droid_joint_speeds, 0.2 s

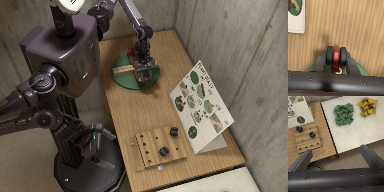R joints 80 113 -53 143 -62 15 -72, 389 -311 445, 60 24 -76, 41 -91 3, 110. L joints 87 102 -123 133 -46 -20 -123, 289 322 142, 21 -15 -97, -79 -61 -8, 38. Torso joints 871. Base. Camera 650 -731 1393, -21 58 -79, 93 37 3

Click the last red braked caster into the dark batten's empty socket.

[0.00, -0.01, 0.00, 0.00, -0.01, -0.01, 0.01, 0.00, -0.33, 0.93, 0.10, -0.26, 0.19, 0.88, -1.07, 1.00, 0.000, 0.000, 0.000, 0.00]
